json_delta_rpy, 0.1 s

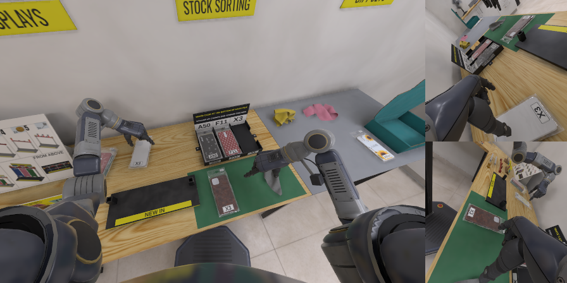R 339 -190 124, 0 0 -100, 0 100 0, 72, tips 15 -12 123, 15 105 124, 6 43 74, -10 40 66, -21 39 59. L 520 343 90, 0 0 -100, -9 100 0, 59, tips 15 3 125, 15 -98 126, 6 -43 74, -10 -40 66, -22 -39 60. Base. Head 0 53. Camera 107 0 655, 60 0 -80, 0 -100 0

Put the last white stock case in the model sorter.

{"left": {"position": {"x": 3.2, "y": 10.6, "z": -3.0}, "grip": 0.74, "thumb": {"thumb_x": 0.0, "thumb_y": 1.2, "thumb_z": -0.3}, "index": {"index_x": -0.1, "index_y": -1.3, "index_z": -0.5}}}
